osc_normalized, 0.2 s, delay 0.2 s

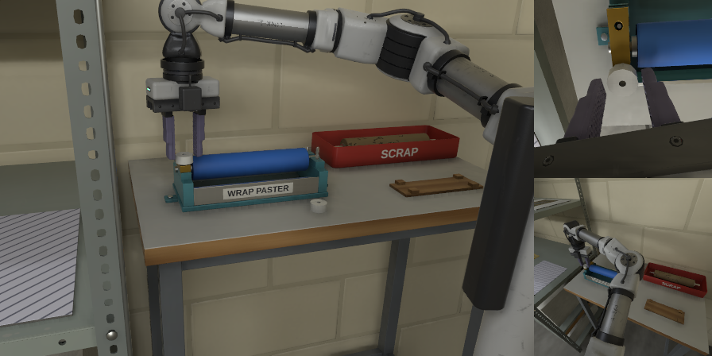R 562 497 101, -1 1 -100, 44 -90 -1, 37. Camera -228 385 350, 94 -4 -35, -3 -100 3

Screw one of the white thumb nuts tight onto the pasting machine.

[-0.002, -0.001, -0.001, -0.004, 0.002, 0.628, 0.33]
